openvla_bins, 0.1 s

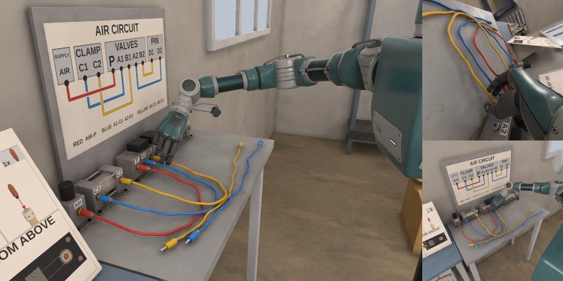R -133 55 980, -36 88 32, -8 31 -95, 21, tips 15 29 125, 24 65 126, 6 65 125, -10 40 66, -21 39 59. Base. Camera 454, 0 -93 -37

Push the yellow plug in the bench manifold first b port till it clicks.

128 128 128 128 128 128 51 128 130 128 128 126 128 128 127 128 128 128 128 128 128 128 128 128 128
